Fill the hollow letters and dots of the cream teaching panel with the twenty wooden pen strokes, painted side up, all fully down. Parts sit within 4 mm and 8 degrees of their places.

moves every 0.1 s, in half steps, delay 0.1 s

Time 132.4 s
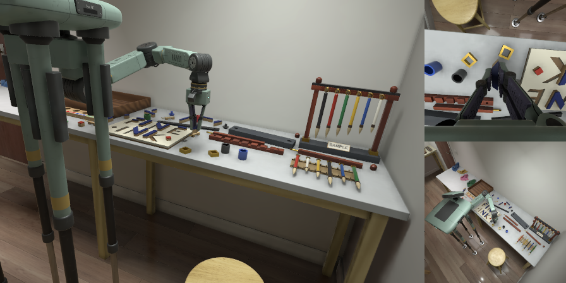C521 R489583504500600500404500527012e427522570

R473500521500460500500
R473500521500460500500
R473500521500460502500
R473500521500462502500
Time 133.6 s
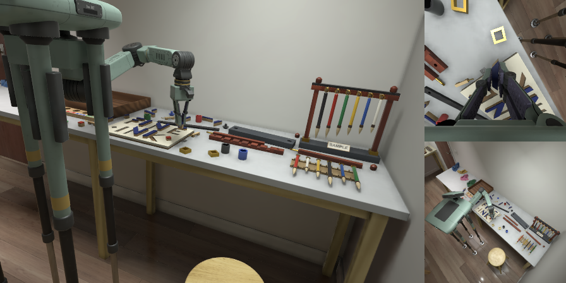C521 R472583517500600500416500445012e407524580

R473500521500462500500
R473500521500462500500e463498509
R473500521500462500500e471522514
R473500521500460502500e471522514
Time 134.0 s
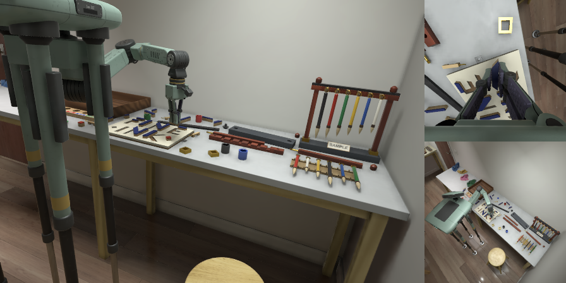C521 R467583521500600500435500424012e399522582

R473500521500460502500e466504507
R473500521502462500500e460490504
R471500521502462500500
R473502521500462500500
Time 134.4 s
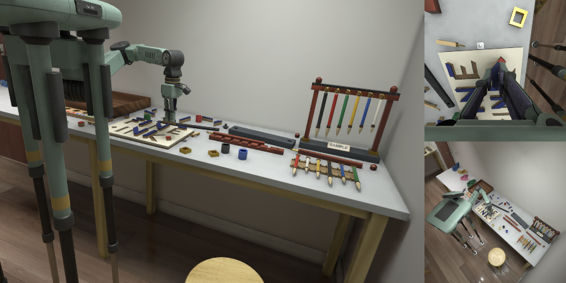C521 R461583526500600500459500409012e392524584

R473504521500460500500
R474506519500460500500
R476508520500462500500
R476512520500462500500e465508503
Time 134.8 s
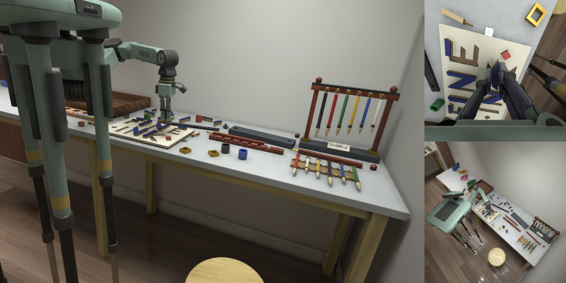C521 R455583530500600500487500401012e382521584

R478516518500462500500e473532511
R480520516500462500500e478532510
R485524511500464502500
R491528506500468502500
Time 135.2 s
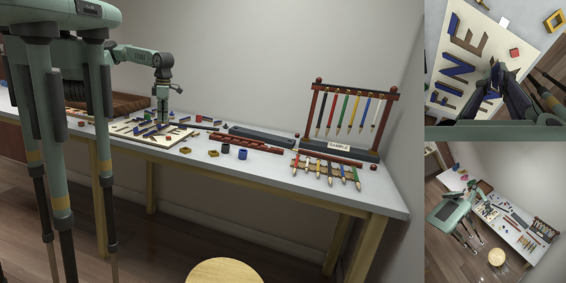C521 R450587534500600500515500401012e376525585

R495530503500476500500
R498528502500486498500
R500522500
R500514500500498500500
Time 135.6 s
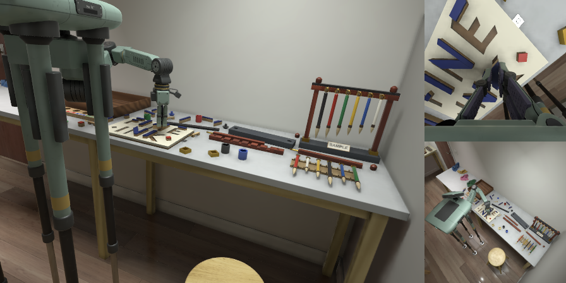C521 R449593535500600500532500405012e374526586

hold
hold
hold
R500502500
R500506500
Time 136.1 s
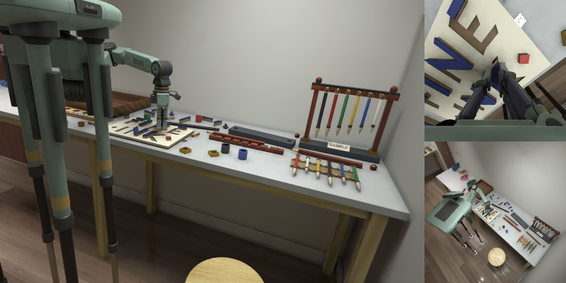C521 R449594535500600500533500406012e374526586

hold
R500502500
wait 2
R502506498
R502512498
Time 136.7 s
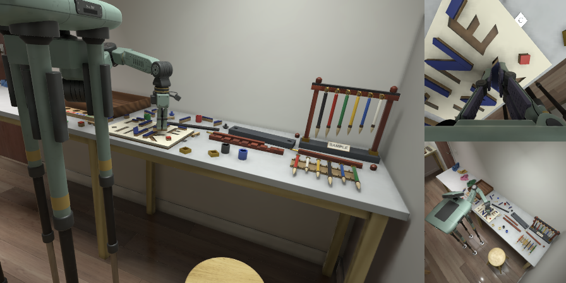C521 R449595535500600500533500406012e375527586

R500516498
R500516500
R498514502
R496512501
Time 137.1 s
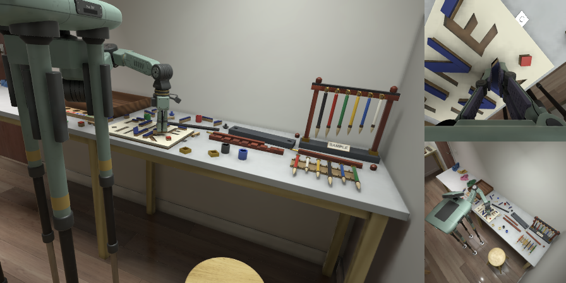C521 R449598535500600500533500406012e375528586

R498510502
R500508500
R500506500
R500506500
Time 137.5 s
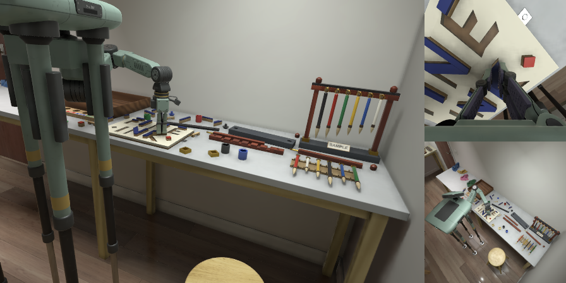C521 R449600535500600500533500406012e375529586

R500508500
R500510500
R500510500
R500506500
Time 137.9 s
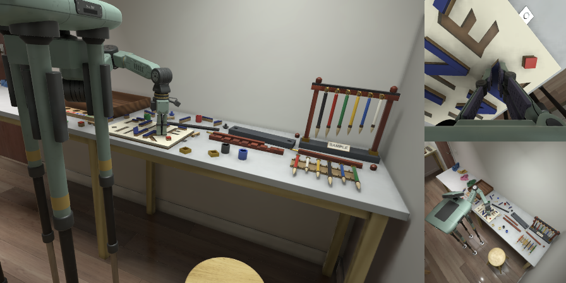C521 R449602535500600500533500406012e375530587

hold
hold
R500502500500500500510
R500502500500500500506
hold
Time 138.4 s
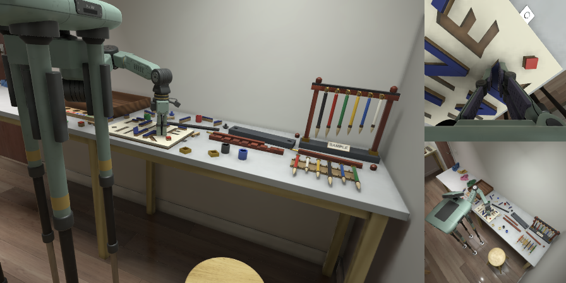C521 R449603535500600500533500406012e376530587

hold
R500494500
R500482500
R503458505500504500500
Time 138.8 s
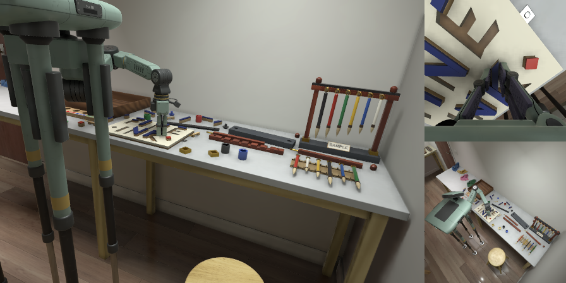C521 R449603535500600500533500406018e376530587

R508434512500512500500
R522428533500518500511
R541446559500522500500
R555468579500524500500
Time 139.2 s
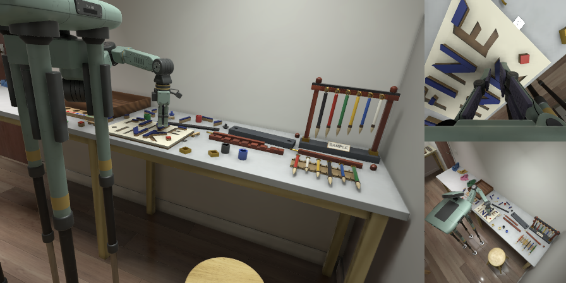C521 R451591538500600500526500403018e374526585

R562486588500526500500e525524507
R564496595500526500500
R564500595502526500500
R564502595502526500500
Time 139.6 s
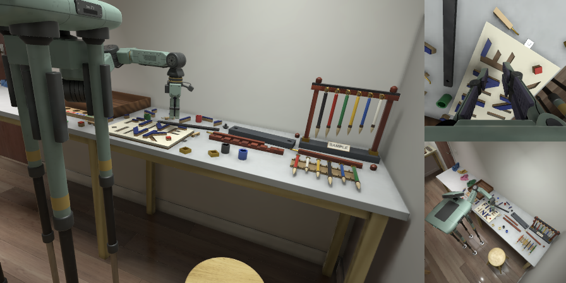C521 R463586556500600499508499400029e378530587

R565502593502526498500
R564502595502526498500
R563500592502526498500
R565500593502526498500
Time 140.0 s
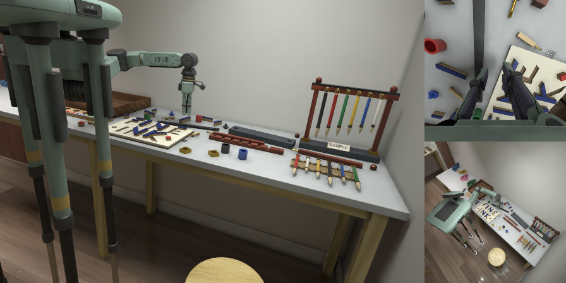C521 R476586576500600499489499401029e387533587

R565500593502526498500
R564502595502528498500
R565502593502526498500
R565502591502526498500
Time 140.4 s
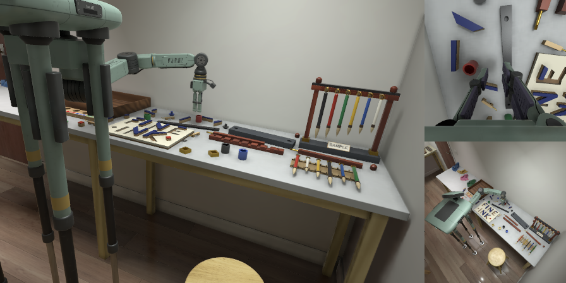C521 R490586595500600499470499405029e401535586

R563506590502526498500
R554518576502522498500
R535534550504514499500
R517540526504508499500
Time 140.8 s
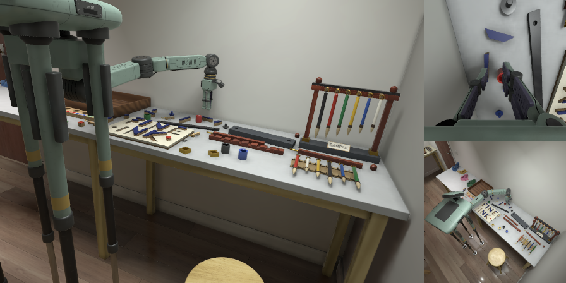C521 R502588613500600498454498411029e420538579

R508534512
R504522503
R502512500
R500506500
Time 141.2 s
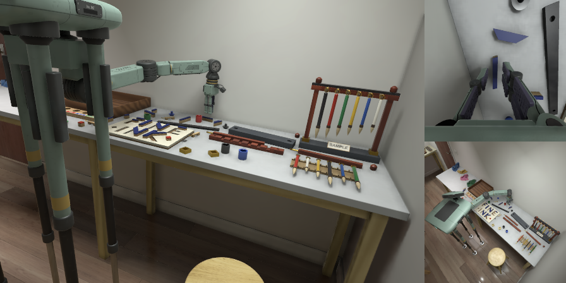C521 R504595617500600500451500413029e423542578

hold
R500502500
hold
hold
R500510500
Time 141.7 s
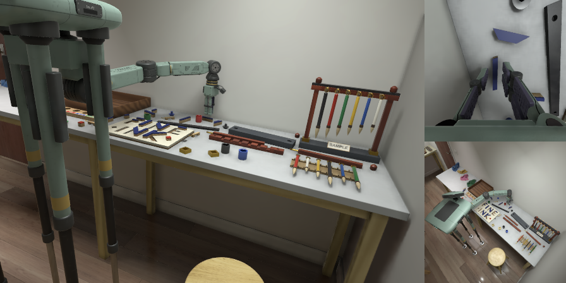C521 R504596617500600500451500413029e423542578

R498522502
R498532502
R500534500
R500530498500502500500
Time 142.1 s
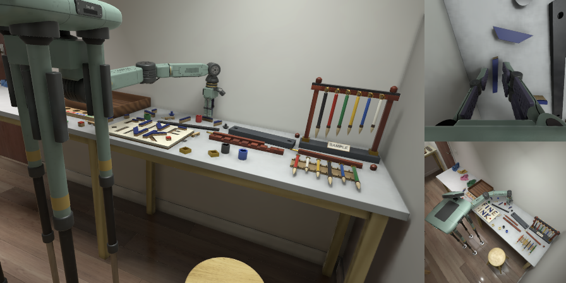C521 R504600617500600500451500413029e422544579

R500524500
hold
hold
R500500500500500500471
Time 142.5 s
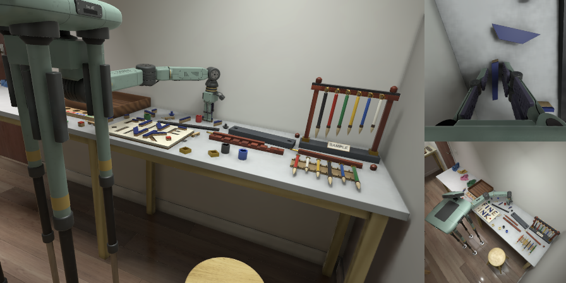C521 R504605617500600500450500413029e422546579

hold
hold
hold
hold
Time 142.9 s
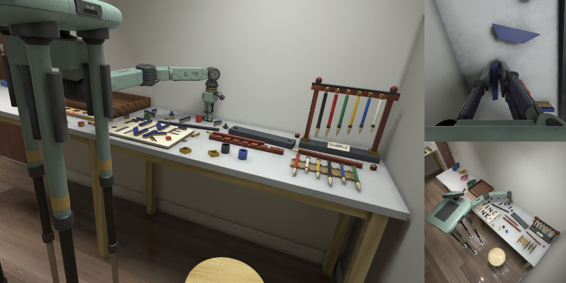C521 R504605617500600500450500413014e422547579

hold
hold
hold
R500486500
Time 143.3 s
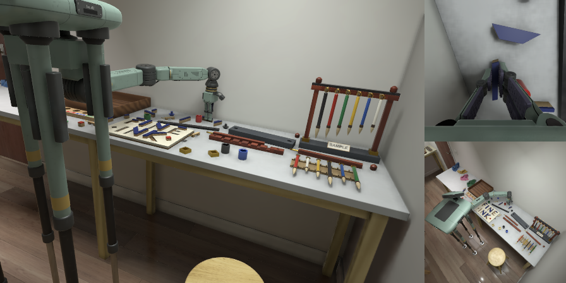C521 R504605617500600500450500413012e422547579

R500468500
R500442498500506500500
R495422495500514500500
R477416481500526502500
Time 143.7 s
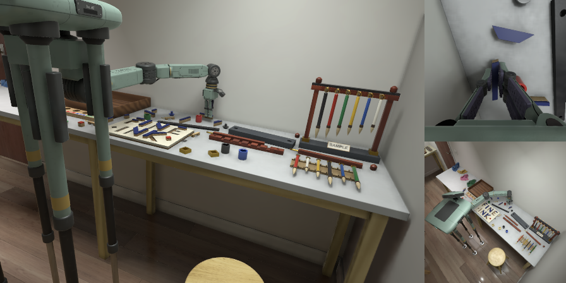C521 R504598617500600500449500414012e422543579

R458426467500534502500
R438454455500538500500
R425478446498540500500
R422494439498540502500
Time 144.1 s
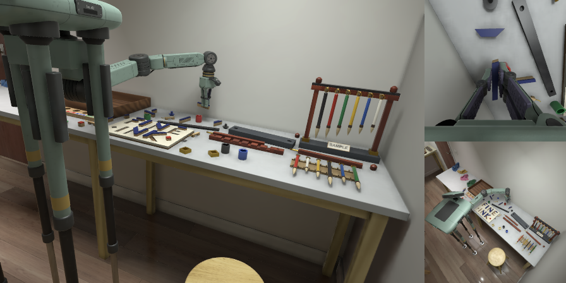C521 R496583611500600501431501428012e411535582

R421498437498540502500
R419500437498540502500
R419502437498540502500e416512514
R419502437498540502500
